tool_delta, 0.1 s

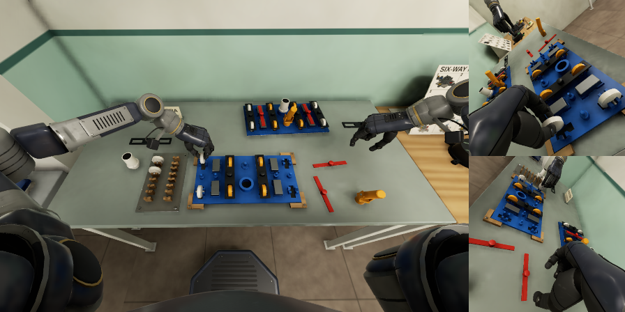R 430 460 363, 0 100 1, -95 0 32, 28, tips 15 17 125, 15 77 126, 7 43 74, -10 40 66, -22 39 59. L -121 526 369, 3 100 -1, -100 3 3, 9, tips 15 -36 124, 20 -59 126, 4 -59 125, -13 -54 122, -28 -56 110. Base. Head 0 55. Camera 1445, 0 82 57, 100 0 0

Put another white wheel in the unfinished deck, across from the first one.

R500500500500500500499t500500500i500500500m500500500r500500500l501500500 L501500505500499500491t502481493i499513495m500507497r500499500l500499500 B500500500 E500500
